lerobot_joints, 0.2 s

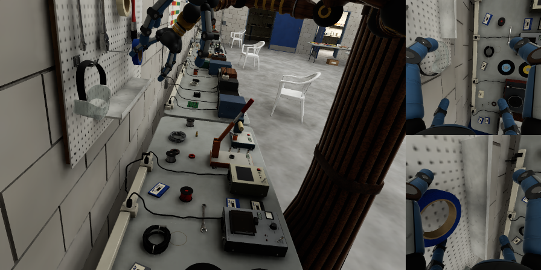R joints 34 94 -103 99 56 -64 -56, 858 -115 1325, 58 0 -81, -55 74 -39, 194, tips 0 -107 179, 106 0 179, 0 106 179, -109 1 179. L joints 68 89 -71 104 -85 89 -98, 703 379 1499, 25 -21 -94, -70 -71 -2, 179, tips 0 100 179, 98 0 179, 0 -98 179, -98 0 179. Torso joints 653. Camera 631 1132 1588, -4 -90 -43, -99 -2 12
{"right_j1.pos": 34.2, "right_j2.pos": 94.3, "right_j3.pos": -103.3, "right_j4.pos": 98.8, "right_j5.pos": 56.5, "right_j6.pos": -63.6, "right_j7.pos": -55.8, "right_grip.pos": 99, "right_thumb_x.pos": 0.0, "right_thumb_y.pos": -107.3, "right_thumb_z.pos": 179.2, "right_index_x.pos": 106.2, "right_index_y.pos": 0.0, "right_index_z.pos": 179.0, "right_middle_x.pos": 0.0, "right_middle_y.pos": 105.9, "right_middle_z.pos": 179.0, "right_ring_x.pos": -108.6, "right_ring_y.pos": 0.6, "right_ring_z.pos": 178.7, "left_j1.pos": 67.7, "left_j2.pos": 89.2, "left_j3.pos": -71.4, "left_j4.pos": 104.2, "left_j5.pos": -85.2, "left_j6.pos": 88.8, "left_j7.pos": -97.6, "left_grip.pos": 92, "left_thumb_x.pos": 0.0, "left_thumb_y.pos": 100.2, "left_thumb_z.pos": 179.2, "left_index_x.pos": 98.5, "left_index_y.pos": 0.0, "left_index_z.pos": 179.4, "left_middle_x.pos": 0.0, "left_middle_y.pos": -98.5, "left_middle_z.pos": 179.4, "left_ring_x.pos": -98.5, "left_ring_y.pos": 0.0, "left_ring_z.pos": 179.4, "t1.pos": 653.5}

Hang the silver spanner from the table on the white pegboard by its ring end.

{"right_j1.pos": 34.2, "right_j2.pos": 94.6, "right_j3.pos": -102.8, "right_j4.pos": 98.2, "right_j5.pos": 59.6, "right_j6.pos": -63.7, "right_j7.pos": -57.5, "right_grip.pos": 100, "right_thumb_x.pos": 0.0, "right_thumb_y.pos": -108.0, "right_thumb_z.pos": 178.9, "right_index_x.pos": 107.3, "right_index_y.pos": 0.0, "right_index_z.pos": 179.2, "right_middle_x.pos": 0.0, "right_middle_y.pos": 107.0, "right_middle_z.pos": 179.1, "right_ring_x.pos": -108.5, "right_ring_y.pos": 0.0, "right_ring_z.pos": 178.9, "left_j1.pos": 67.7, "left_j2.pos": 89.2, "left_j3.pos": -71.4, "left_j4.pos": 104.2, "left_j5.pos": -85.2, "left_j6.pos": 88.8, "left_j7.pos": -97.6, "left_grip.pos": 92, "left_thumb_x.pos": 0.0, "left_thumb_y.pos": 100.3, "left_thumb_z.pos": 179.0, "left_index_x.pos": 100.1, "left_index_y.pos": 0.0, "left_index_z.pos": 179.0, "left_middle_x.pos": 0.0, "left_middle_y.pos": -100.1, "left_middle_z.pos": 179.0, "left_ring_x.pos": -100.1, "left_ring_y.pos": 0.0, "left_ring_z.pos": 179.0, "t1.pos": 653.5}
